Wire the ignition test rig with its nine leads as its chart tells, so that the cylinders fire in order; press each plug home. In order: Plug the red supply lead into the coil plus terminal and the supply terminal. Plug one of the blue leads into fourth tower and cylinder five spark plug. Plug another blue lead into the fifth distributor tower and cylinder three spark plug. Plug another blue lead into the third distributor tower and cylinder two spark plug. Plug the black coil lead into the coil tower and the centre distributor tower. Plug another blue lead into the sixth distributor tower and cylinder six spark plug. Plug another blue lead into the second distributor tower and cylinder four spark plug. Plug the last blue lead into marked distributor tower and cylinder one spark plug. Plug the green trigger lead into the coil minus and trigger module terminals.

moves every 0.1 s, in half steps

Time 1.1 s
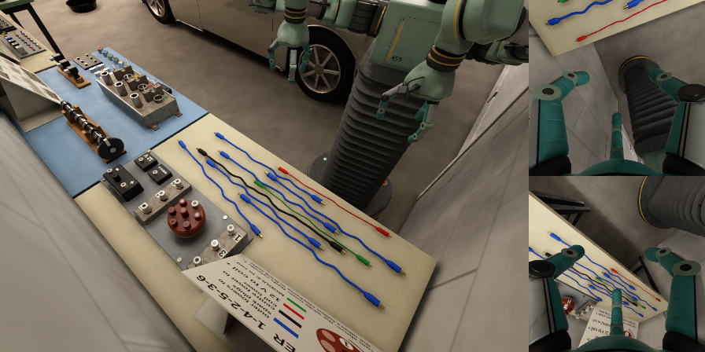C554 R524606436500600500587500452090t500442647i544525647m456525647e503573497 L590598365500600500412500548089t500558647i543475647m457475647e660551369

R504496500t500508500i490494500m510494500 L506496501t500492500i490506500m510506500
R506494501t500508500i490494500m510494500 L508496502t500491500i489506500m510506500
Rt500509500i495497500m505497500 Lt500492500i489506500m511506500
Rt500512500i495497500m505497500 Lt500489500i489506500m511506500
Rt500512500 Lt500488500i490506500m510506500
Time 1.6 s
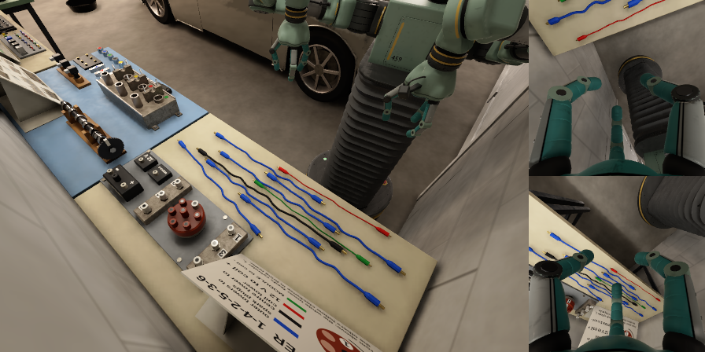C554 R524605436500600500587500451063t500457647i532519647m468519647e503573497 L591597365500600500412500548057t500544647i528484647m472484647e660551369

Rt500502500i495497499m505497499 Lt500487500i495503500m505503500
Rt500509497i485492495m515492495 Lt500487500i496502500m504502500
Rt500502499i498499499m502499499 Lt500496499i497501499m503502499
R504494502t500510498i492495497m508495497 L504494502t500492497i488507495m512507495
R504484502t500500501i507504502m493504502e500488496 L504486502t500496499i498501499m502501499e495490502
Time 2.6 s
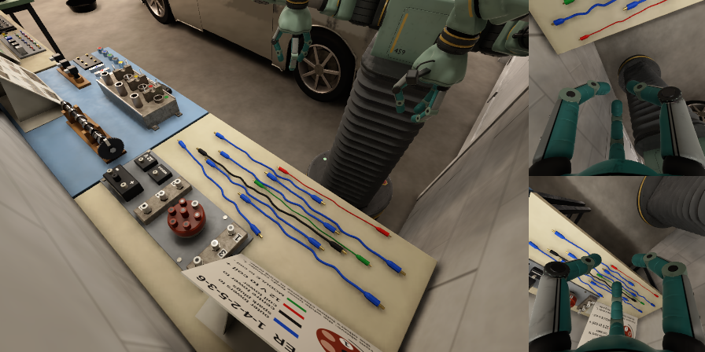C554 R525596436500600500587500451051t500466647i529517646m471517646e503564497 L591588365500600500412500548028t500525646i518490645m482490645e660542370

R503442499e500444496 L504442502e493446501
R502444501e500446496 L502444501e494448499
R504442502e500444496 L502442501e494446499
R504438502e500442496 L504440502e496444500
R504438502e500442496 L504440502e496444500
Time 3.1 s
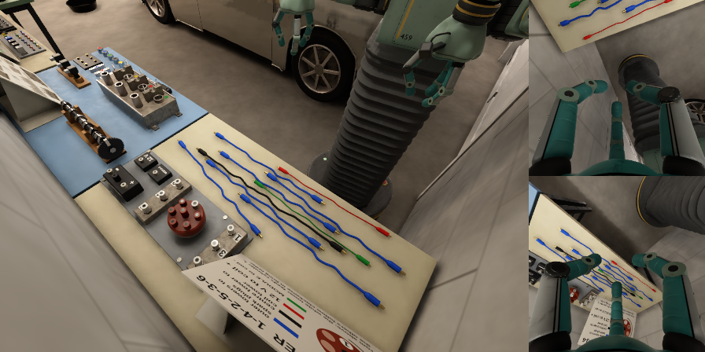C554 R524584436500600500587500451051t500466647i529517646m471517646e503552497 L591576365500600500412500548033t500524646i521488647m479488647e660530370

R504438502e500442496 L504440500e496444500
R504446502e499448497 L504446500e496448498
R504458502e499458497 L504458502e496460495
Re499474497 L504476502e495476497
hold
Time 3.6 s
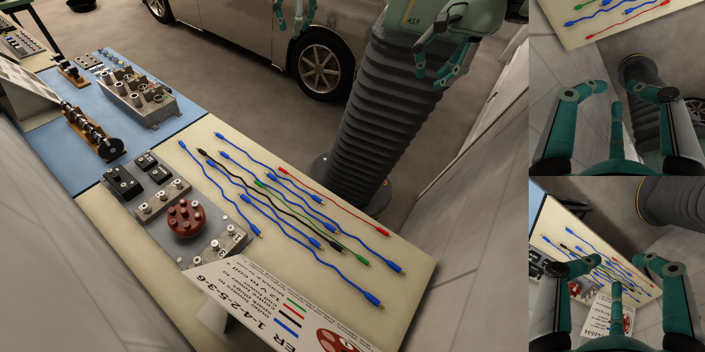C554 R524574436500600500587500452051t500466647i529517646m471517646e503542497 L591566365500600500412500548033t500524646i521488647m479488647e660520369

hold
hold
R504494500
R504494500
hold
B501499500
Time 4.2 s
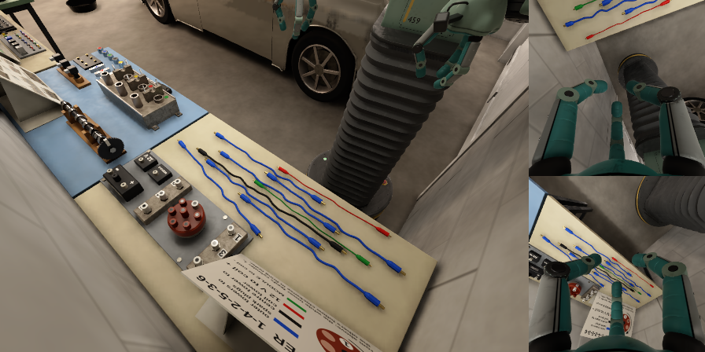C554 R524574436500600500587500451051t500466647i529517646m471517646e503542497 L591566365500600500412500548033t500524646i521488647m479488647e660520369

B504493501
B509485502
B515477503
B521469504
B526461505
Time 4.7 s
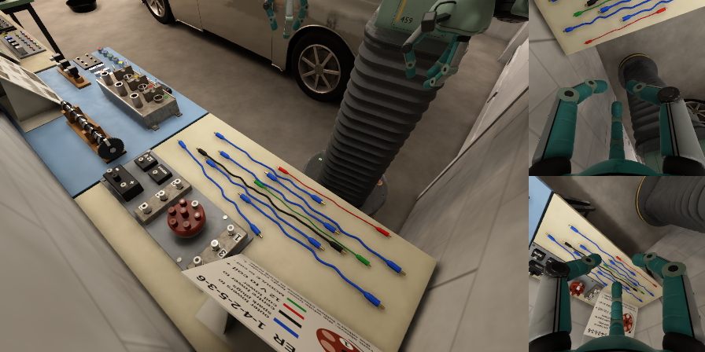C554 R516573434500600500588500452051t500466647i529517646m471517646e493542495 L583566364500600500412500548033t500524646i521488647m479488647e650520368

B529455506
B532450506
B535446507
B538443507
B539442507
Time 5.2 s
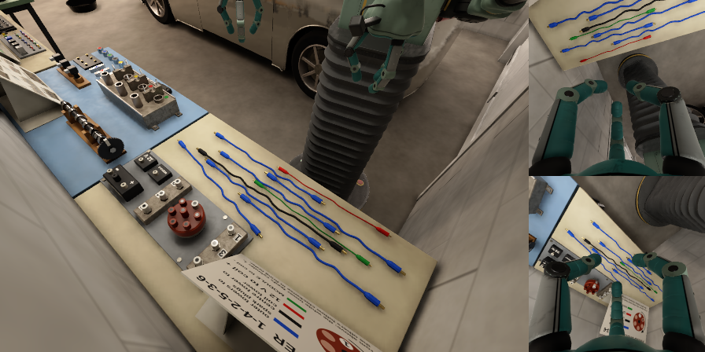C554 R484574428500600500589500454051t500466647i529517646m471517646e461542489 L553566360500600500411500545033t500524646i521488647m479488647e622520366

B539441508
B539441508
B538442507
B535446507
B532450507
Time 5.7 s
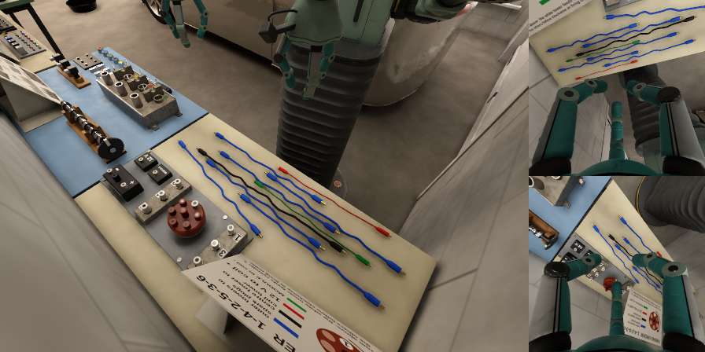C554 R449574421501600500590500457051t500466647i529517646m471517646e425542481 L519566354500600500410500543033t500524646i521488647m479488647e589520362

B529456506
B525462504
B520469504
B515476503
B510485502
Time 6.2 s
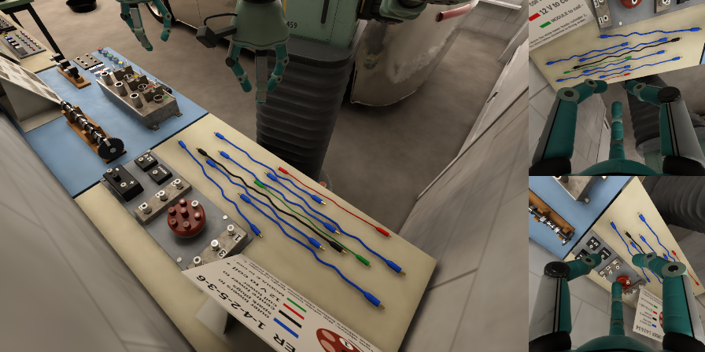C554 R428574416501600500591500458051t500466647i529517646m471517646e402541475 L499566350500600500409500541033t500524646i521488647m479488647e570519360

B505493501
hold
hold
hold
hold
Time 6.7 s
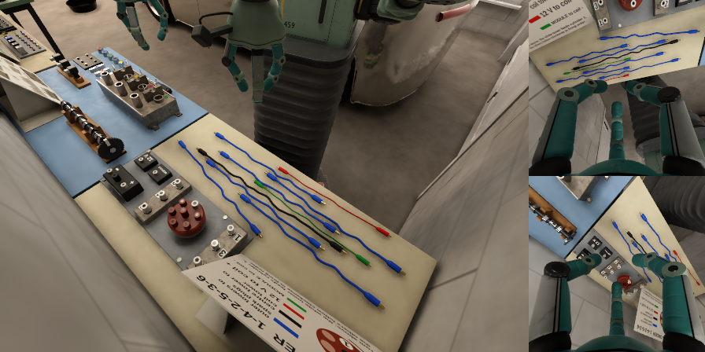C554 R427573415500600500591500459051t500466647i529517646m471517646e400541474 L499565350500600500409500541033t500524646i521488647m479488647e567519359

hold
hold
hold
hold
hold
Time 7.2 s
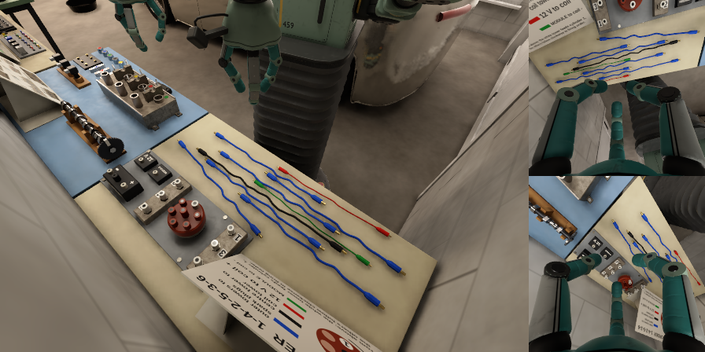C554 R426574415500600500591500458051t500466647i529517646m471517646e400542475 L497566350500600500409500541033t500524646i521488647m479488647e567520359

R505496503 L505498503
hold
L500500504504502502500
L501502507505502503500
L502504510509504505500
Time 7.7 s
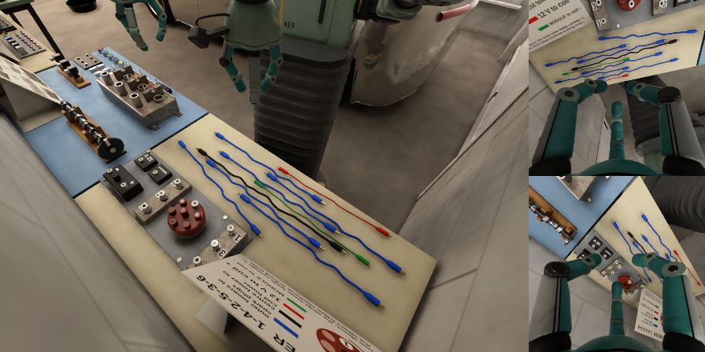C554 R426574415500600500591500458051t500466647i529517646m471517646e400542475 L497566350499600501409499542033t500524646i521488647m479488647e567520359

L502506514510504507500e505508496
L501508516513504509500e507508495
L499508520516504513500e508508493
L497508523519506515500e512516490
L495506527523506517500e513520489
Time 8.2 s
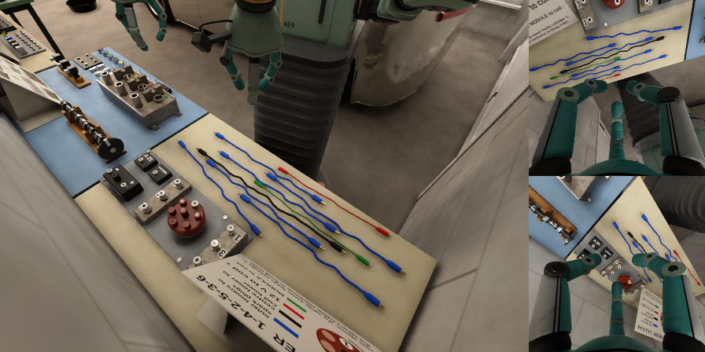C554 R426574415500600500591500458051t500466647i529517646m471517646e400542475 L496568354493599511411489544033t500524646i521488647m479488647e570522358

L496506529525506517500e515522488
L494504533527504521500e518522487
L492502537531504523500e521526486
L491496538533504527500e524528485
L490490540535502528500e524530485
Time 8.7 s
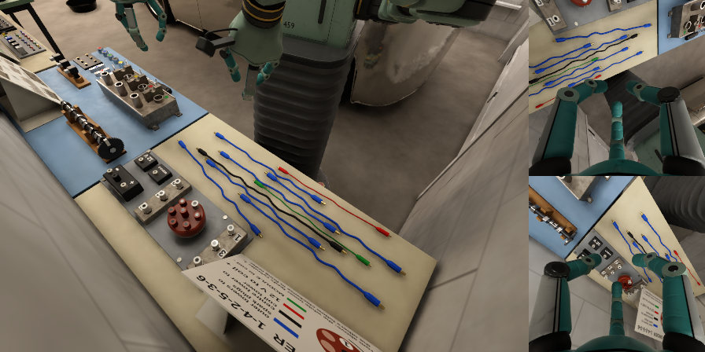C554 R426574415500600500591500458051t500466647i529517646m471517646e400542475 L494569361480593531416467543033t500524646i521488647m479488647e575526355

L490484540539500529500e530530486
L490478540541496530500e534532486
L489472537543494534500e532534485
L489464535545490535500e537538485
L490456528549488537500e540540487
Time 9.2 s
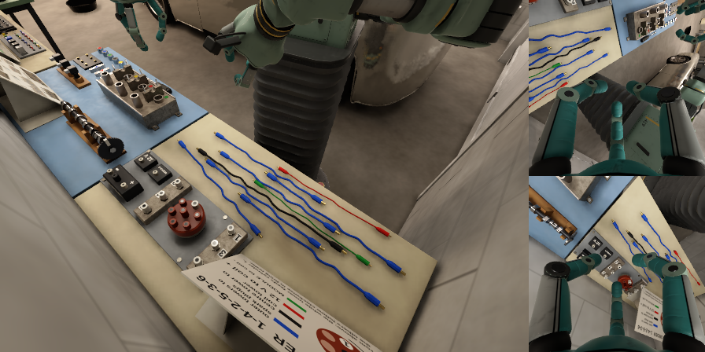C554 R426574415500600500591500458051t500466647i529517646m471517646e400542475 L490564370460573555426439527033t500524646i521488647m479488647e582532352

L491448522551484536500e538540488
L491440513554480535500e543540491
L495434502557476534500e543544491
L497428489558472532500e548544494
L501426476560468532500e550546495
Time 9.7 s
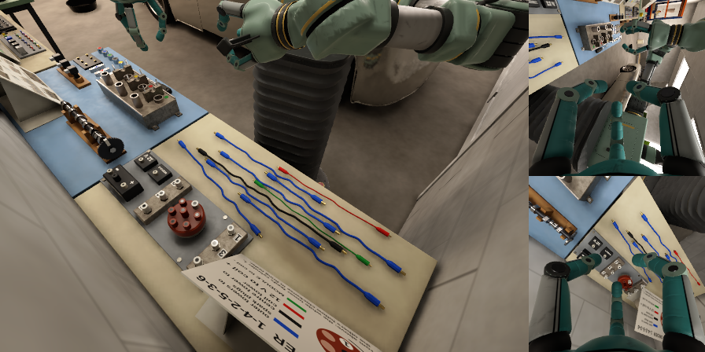C554 R426574415500600500591500458051t500466647i529517646m471517646e400542475 L487551372436535568443419489033t500524646i521488647m479488647e592540350

L505426460561464530500e551544497
L509430444565462527500e550546499
L515436429567460524500e551544502
L520444414569456520500e550542504
L527456401571454515500e557544507
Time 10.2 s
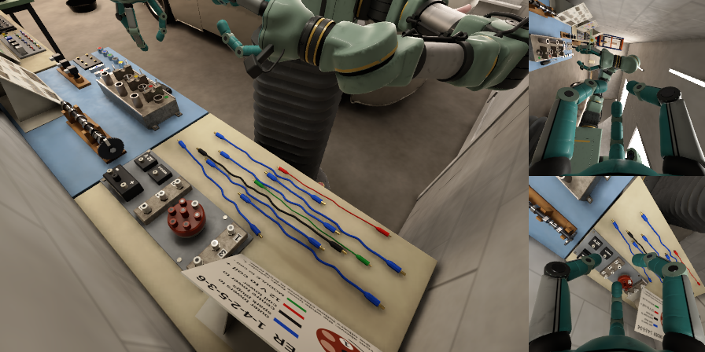C554 R426574415500600500591500458051t500466647i529517646m471517646e400542475 L488536359416492554468427440033t500524646i521488647m479488647e604548350

L533472391571452510500e556544509
Re500498496 L540488381571452506500e555540511
L545510375572452501500e553538512
L552532371572450497500e555534515
R502498501 L556554371573450491500e554530517
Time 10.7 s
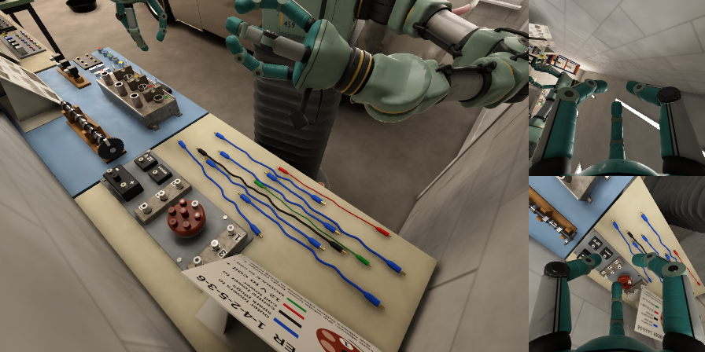C554 R426574415500600500591500458051t500466647i529517646m471517646e400542475 L495534333405472511498468405033t500524646i521488647m479488647e616556353

L563576375569450484500e552530521
L570598383568450477500e554526522
L578616394567452472500
L587640412564454464500
L593652431563460458500e546518524
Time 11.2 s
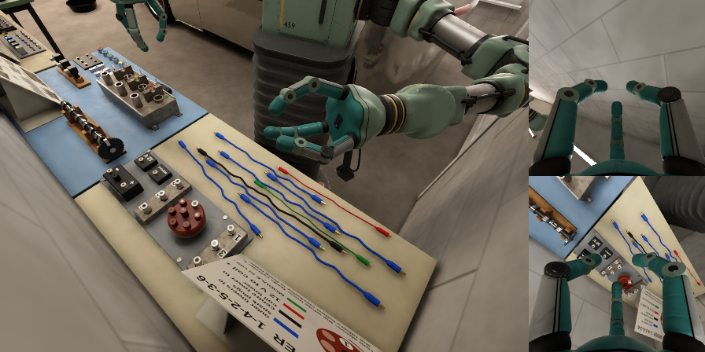C554 R426574415500600500591500458051t500466647i529517646m471517646e400542475 L510556307406494467532513406033t500524646i521488647m479488647e628562358

L597654454557464451500e545510526
L598656477552472448500e540506523
L599650496547478445500e533502519
L601642510542486445500e529502518
L602626522536492444500e524500515
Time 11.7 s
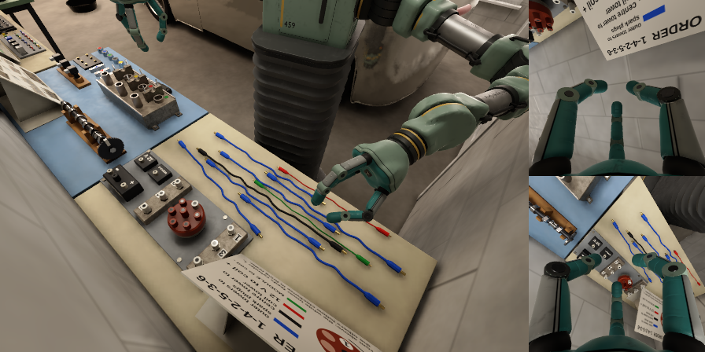C554 R426574415500600500591500458051t500466647i529517646m471517646e400542475 L531590300421541455558529424033t500524646i521488647m479488647e638564364

L600614530531500444500e519500512
L600602534527504444500e515500510
L599590536523510444500e511500508
L599578536520512445500e508500506
L596566537516516448500e508500506
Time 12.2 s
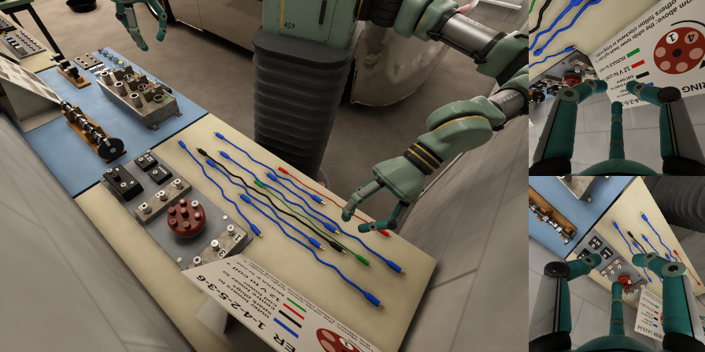C554 R426574415500600500591500458051t500466647i529517646m471517646e400542475 L552613307444576468566518427033t500524646i521488647m479488647e643564367

L595556534514518451500e506502505
L592546532513520453500
L588538530513522457500
L582530529512522459500
L578524527512522464500
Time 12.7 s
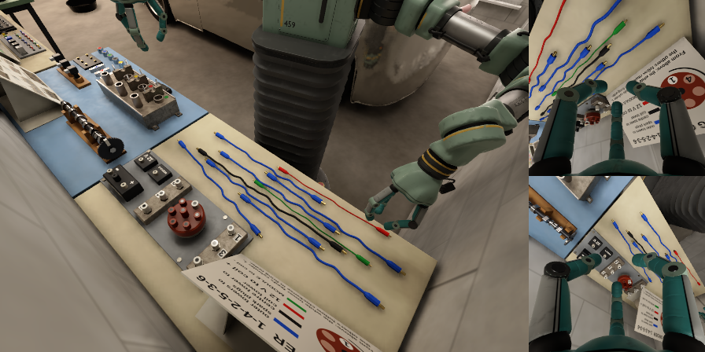C554 R426574415500600500591500458051t500466647i529517646m471517646e400542475 L572624314468593482558504419033t500524646i521488647m479488647e645563369

L573518525511522465500
L568512522511520470500
L563510522509520473500e500504500
L557508521510518476500
L549506519508516480500
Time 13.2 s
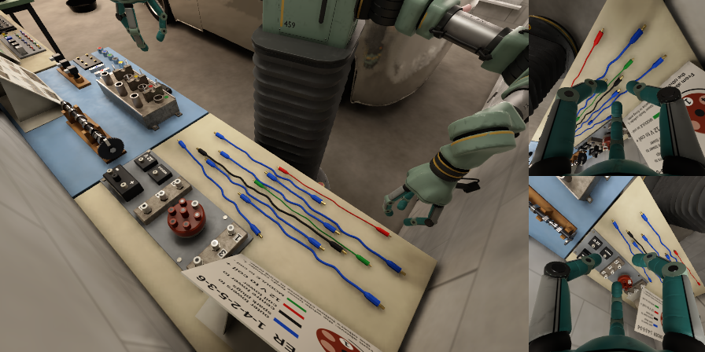C554 R426574415500600500591500458051t500466647i529517646m471517646e400542475 L587628318488599493546500411033t500524646i521488647m479488647e647563370

L542502515509514482500
L536500514508512484500
L530498511506510488500
L524498510505508491500
L517498507504506493500
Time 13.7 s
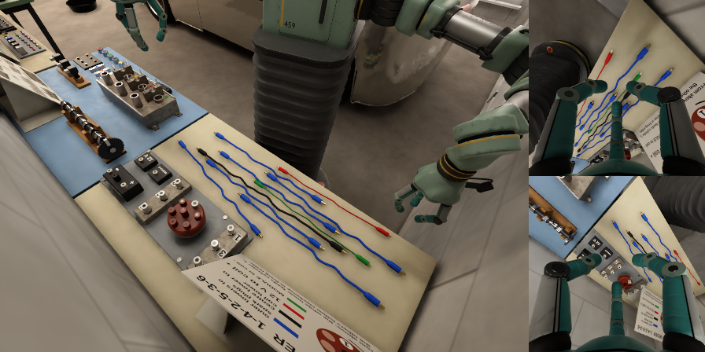C554 R426574415500600500591500458051t500466647i529517646m471517646e400542475 L594628321498600499538500407033t500524646i521488647m479488647e647562370

L511498506
hold
hold
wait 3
L498496504
L496496503
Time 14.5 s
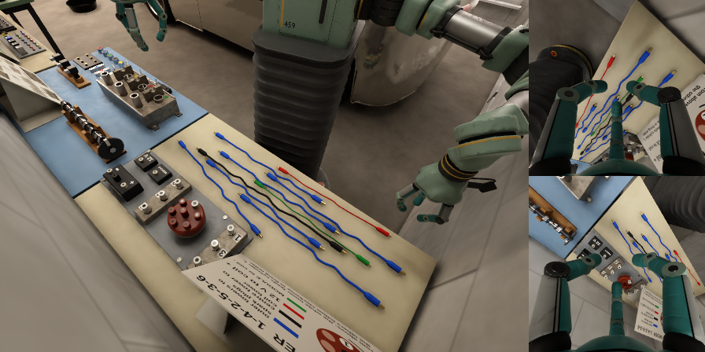C554 R426574415500600500591500458051t500466647i529517646m471517646e400542475 L596628322500600500536500407033t500524646i521488647m479488647e647562370

hold
hold
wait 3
R504502502501496498500
R506504501502492496500
R511510501502486496500
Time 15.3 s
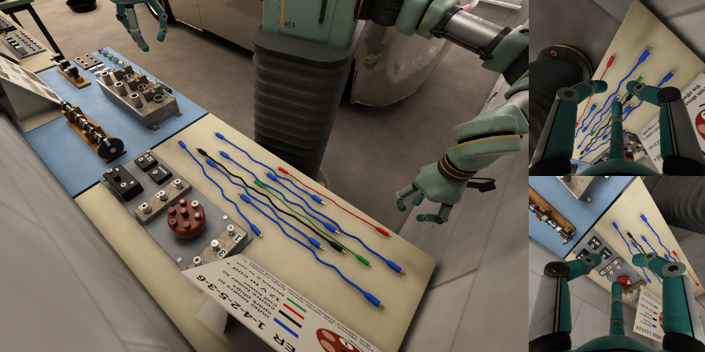C554 R427574415501600501592499460051t500466647i529517646m471517646e400542475 L595628322500600500536500407033t500524646i521488647m479488647e647562370

R514512498501480494500
R519516499502474492500e499506493
R522520498502470488500e501500494
R526524498501464485500e500502496
R530528498500460482500e500508491
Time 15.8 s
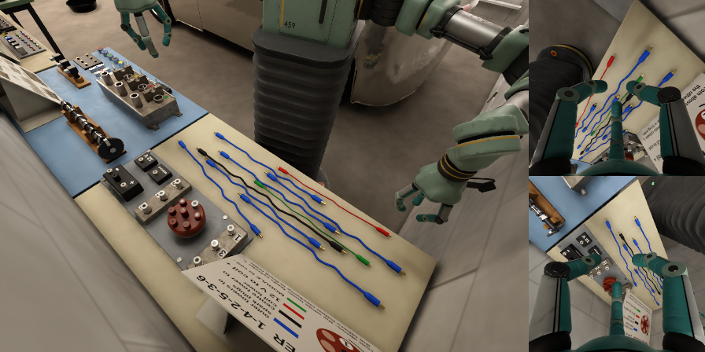C554 R431578414507600503597494478051t500466647i529517646m471517646e400543474 L595628321500600500536500407033t500524646i521488647m479488647e647562370

R538530497499456479500e500512487
R544532498499454477500e500512487
R551534497498452474500e500512487
R557536498496450469500e501512485
R564536498494448465500e500514487
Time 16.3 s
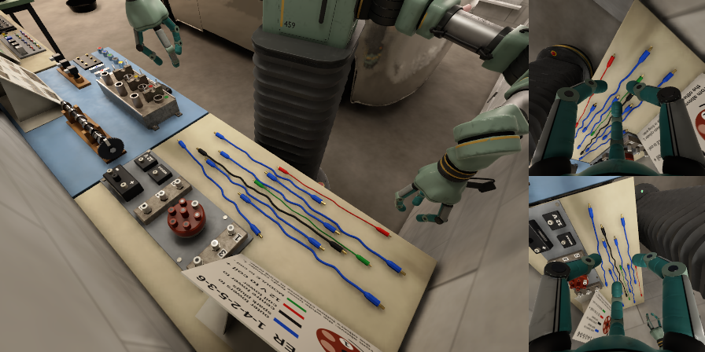C554 R440585413522597507597477511051t500466647i529517646m471517646e400545472 L595628321500600500536500407033t500524646i521488647m479488647e647562370

R569534498490448459500e500516487
R575530499487450455500e500518487
R580528499485452451500e500518487
R584524499480456447500e501522485
R590518497478460443500e501522485
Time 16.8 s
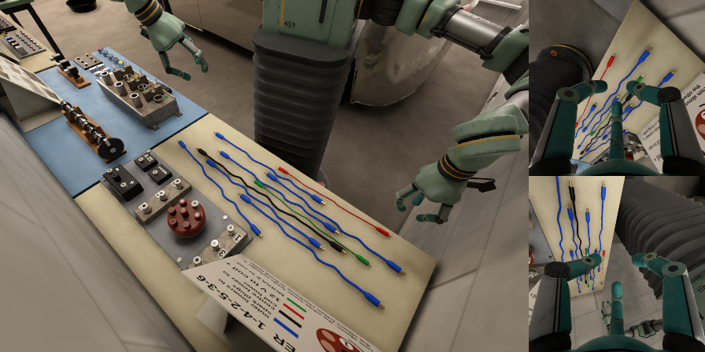C554 R457592412549586512574452547051t500466647i529517646m471517646e400549470 L595628321500600500536500407033t500524646i521488647m479488647e647562370

R591512494475466440500e500522487 Le496506495
R591506489473474439500e502524483
R588502483471482440500e502524488 Le496510498
R583496476469492439500e503524486
R577496466468502440500e502524488 Le494508495
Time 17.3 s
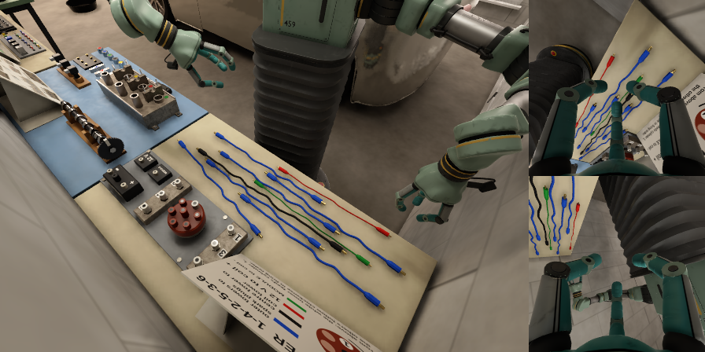C554 R477593409579561510538439569051t500466647i529517646m471517646e400553467 L595628321500600500536500407033t500524646i521488647m479488647e647562370

R568492457468512445500e500528487
R558492445468522449500e502526488 Le494498495
R547494432471534456500e503524486
R533500420478544464500e503522486
R520504411484550474500e504522484
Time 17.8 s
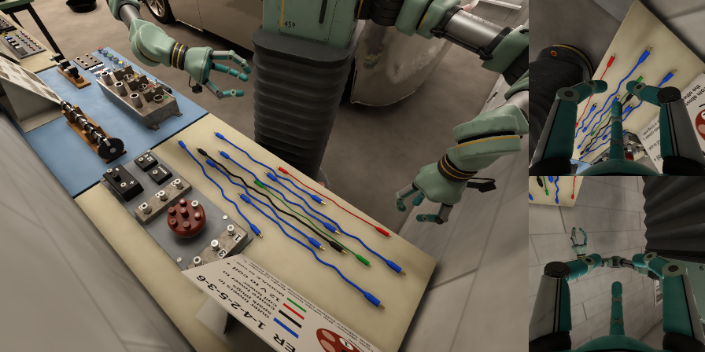C554 R489591396595529486529443577051t500466647i529517646m471517646e401558465 L595628321500600500536500407033t500524646i521488647m479488647e647562370

R506508406491556482500e505518482
R496512405499558488500e507514479
R486516407505560494500e508510477
R479518410513560498500e507504474 Le496508498
R472522415520560501500e509498471
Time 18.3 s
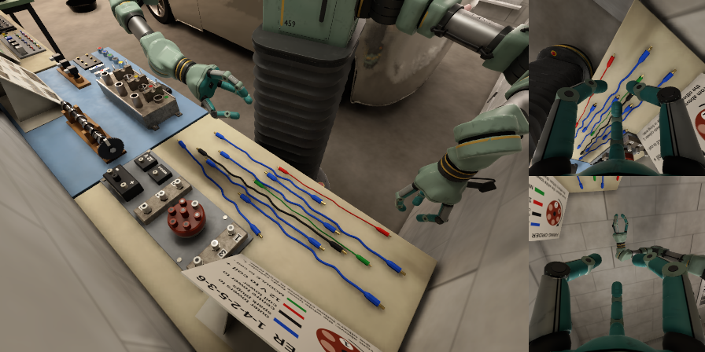C554 R488594375583521449552440561051t500466647i529517646m471517646e402560461 L595628321500600500536500407033t500524646i521488647m479488647e647562370

R466528423524560501500
R463532433528558503500
R459536445530556507500e509494471 Le494500495
R456544459534552509500e509490471
R453550473536550512500e512494468
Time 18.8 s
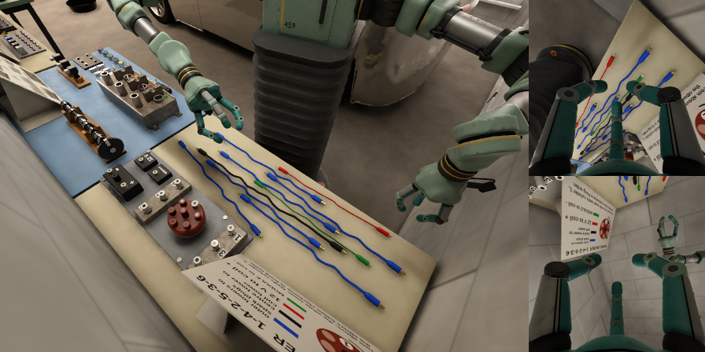C554 R480602359556536426572434522051t500466647i529517646m471517646e403559455 L595628321500600500536500407033t500524646i521488647m479488647e647563370

R455554488540546514500e511494470
R457556500542544515500e512494468
R460560513544542516500e514490464
R463562523546540515500e515490463
R468558535548538516500e515494463
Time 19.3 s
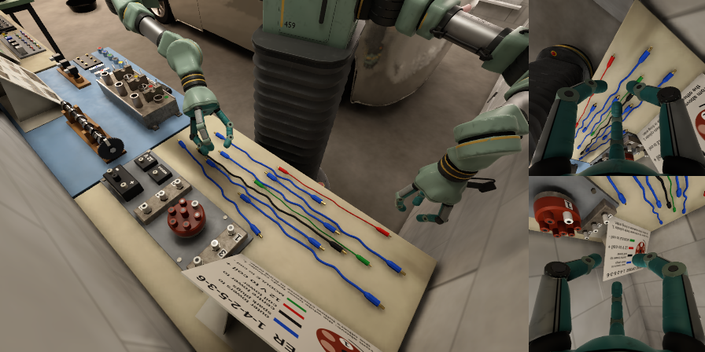C554 R470615359528563427578441479051t500466647i529517646m471517646e406558449 L595628321500600500536500407033t500524646i521488647m479488647e647562370

R474554545549536514500e519496460
R482548552550532513500e519496460
R488542557551530511500e519494460
R495534561550526508500e521494459
R503528563548524507500e520498461
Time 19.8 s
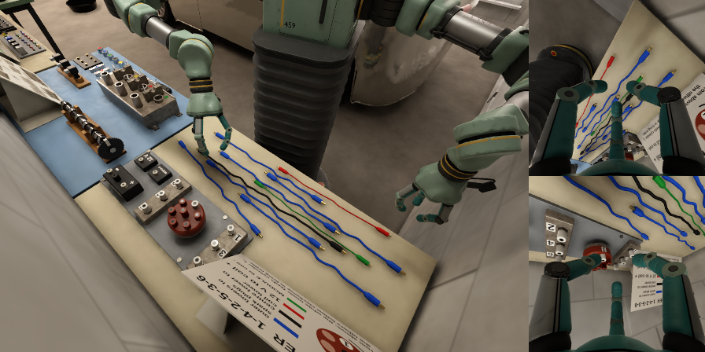C554 R466627370507587451573462443051t500466647i529517646m471517646e409557442 L595628321500600500536500407033t500524646i521488647m479488647e647562370

R508522563544522507500e523500460
R510516562542520506500e521502464
R511510560539516507500e519502467
R513504557537514506500e518502469
R514500555535512507500e522500466
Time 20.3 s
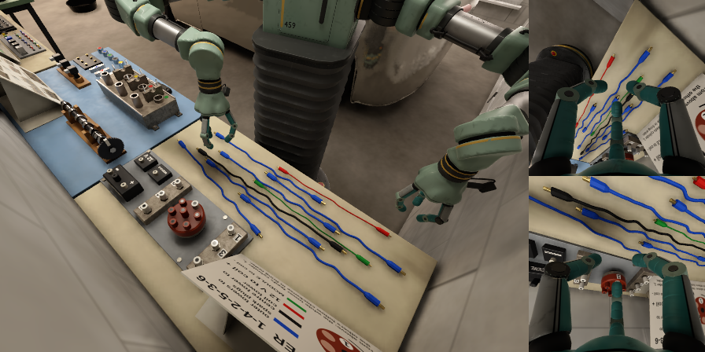C554 R467631383497598479565485425051t500466647i529517646m471517646e413557435 L596628321500600500536500407033t500524646i521488647m479488647e647562370

R516498551533510506500e521500468
R513494548529508506500e518500474
R513492543527506505500e517506477
R511490540524504506500e516508479
R510490537522504505500e516502479
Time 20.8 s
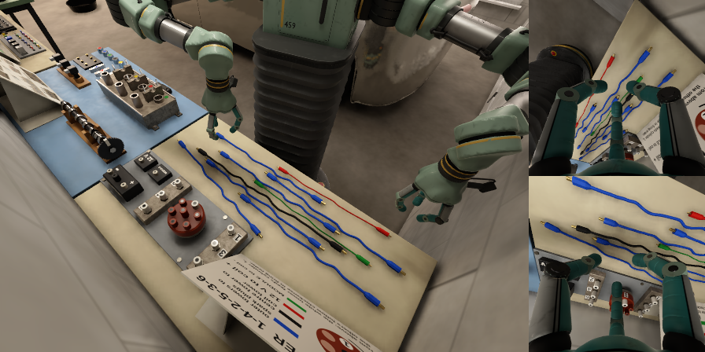C554 R470630393493600500561504421051t500466647i529517646m471517646e417557430 L596628321500600500536500407033t500524646i521488647m479488647e647562370

R508490531518502505500e514500482
R506492528516502504500e513500484
R506490523512500502500e507502490
R504492518511500501500e506504492
R503494515508500502500e506504492
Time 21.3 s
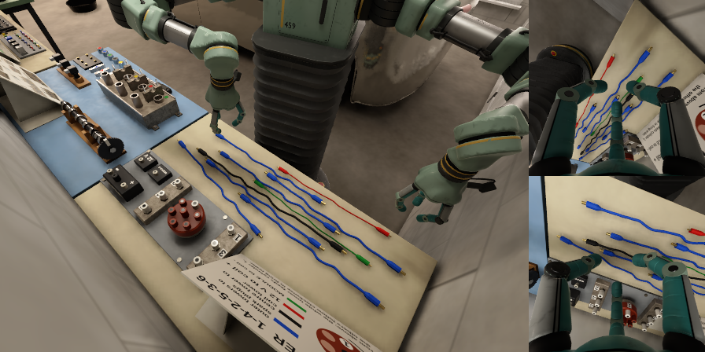C554 R472628398490599511560515421051t500466647i529517646m471517646e419557428 L596628321500600500536500407033t500524646i521488647m479488647e647563370

Re506502492
R501498507
hold
R500496504
hold
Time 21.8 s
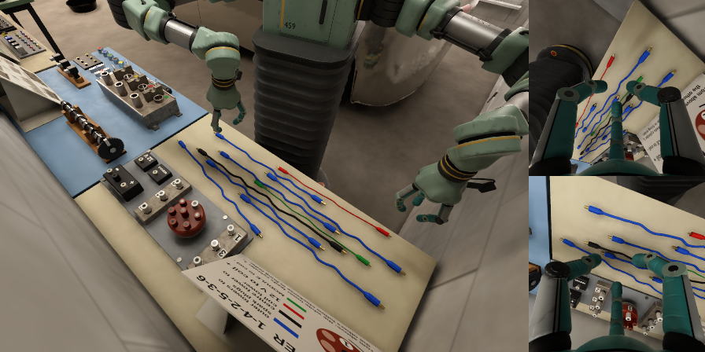C554 R472628399489599514559517421051t500466647i529517646m471517646e419557427 L596628321500600500536500407033t500524646i521488647m479488647e647563370

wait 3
R498498504
R495498504
hold
R495498504
hold
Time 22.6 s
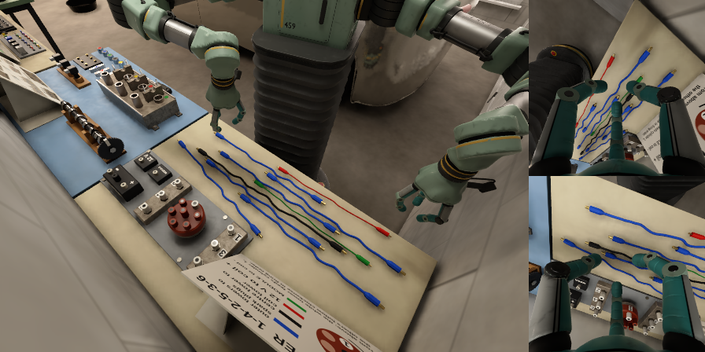C554 R472628400489599514559517421051t500466647i529517646m471517646e419557427 L596628321500600500536500407033t500524646i521488647m479488647e647563370

hold
hold
R539520495 L499520506
R579540492e557536439 L499544511
R613556487e584552418 L500564513
R623560485e595560419 L501570512
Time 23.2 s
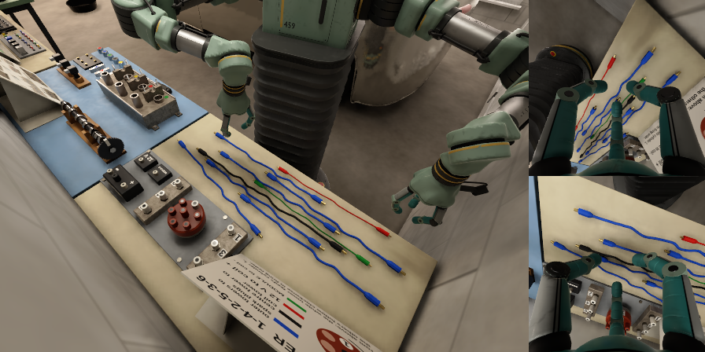C554 R481633398489598514559517422051t500466647i529517646m471517646e426561420 L595634322500600501536501407033t500524646i521488647m479488647e647565370

R626560485500500500500 L501570512498502499500
R624562488 L498568512
R618560490 L497568514
R612560489 L497568514
R603560489e597564465 L499568515
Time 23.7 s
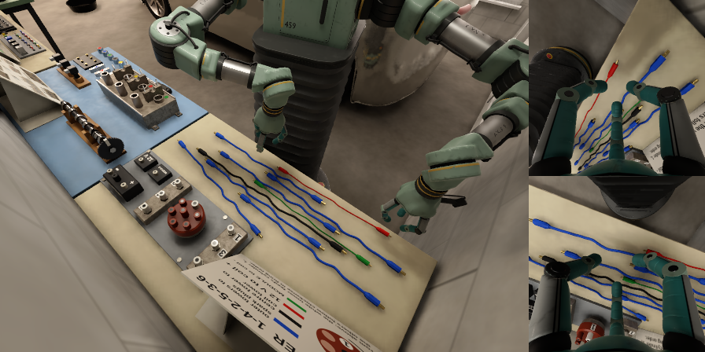C554 R507647395489598514559518422051t500466647i529517646m471517646e448572405 L595650324500600500536500407033t500524646i521488647m479488647e646571370

R591558491 L498564512
R561542496 L499544511
L499522506
hold
R499498502
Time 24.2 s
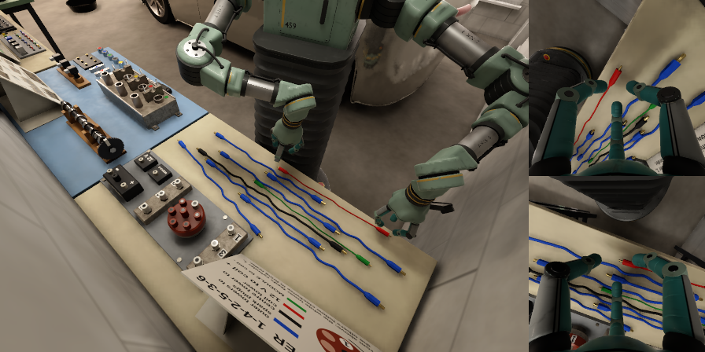C554 R519655393489598514559518422051t500466647i529517646m471517646e460580402 L596659326500600500536500407033t500524646i521488647m479488647e644575370

L498496504
hold
L499508502
L499530502499498502500
L499546502499496502500
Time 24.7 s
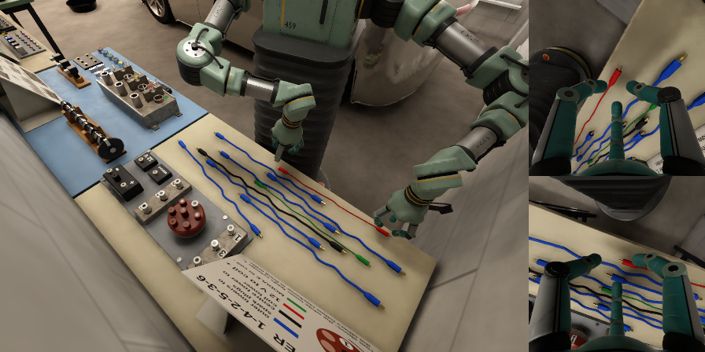C554 R519655393489598514559518422051t500466647i529517646m471517646e460581402 L595661326500600500536500407033t500524646i521488647m479488647e644576370

L498554504
L499550502
L498546504
L499534502
L498518504
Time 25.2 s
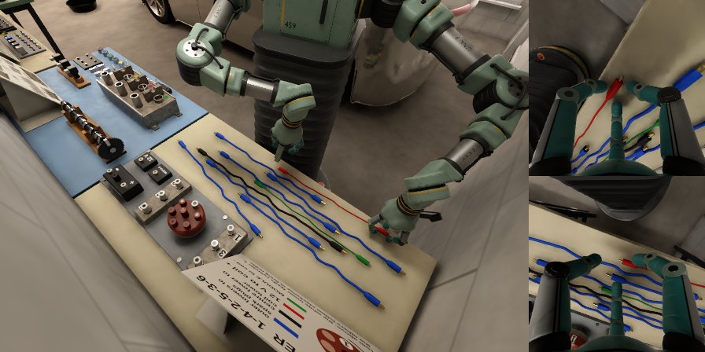C554 R519655393489598514559518422051t500466647i529517646m471517646e460581402 L595671326500600500537500407033t500524646i521488647m479488647e641581370

hold
hold
Lt500496500i496502500m505503500
hold
Lt500496500
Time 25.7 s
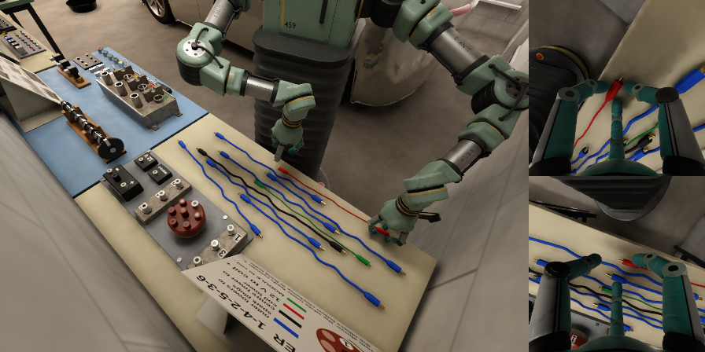C554 R519655393489598514559518422051t500466647i529517646m471517646e460581402 L595672326499600500537500407027t500521646i519489647m481489647e641581370

Lt500496500i496502500m505503500
Lt500496500i496502500m505503500
Lt500496500i496502500
Lt500496500i496502500m505503500
Lt500496500i500499500m505503500
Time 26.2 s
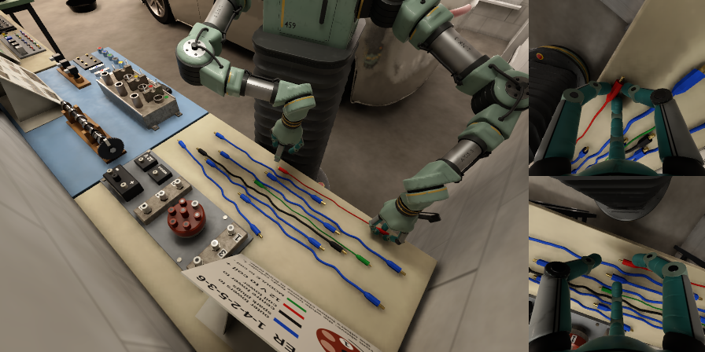C554 R519655393489598514559518422051t500466647i529517646m471517646e460581402 L595672326499600500537500407017t500516646i516491647m486492647e641581370

Lt500495500m501500500
Lt500495500
Lt500496498i492505496m507505496
Lt500489493i481512489m519512488
Lt500482488i472517481m528516480
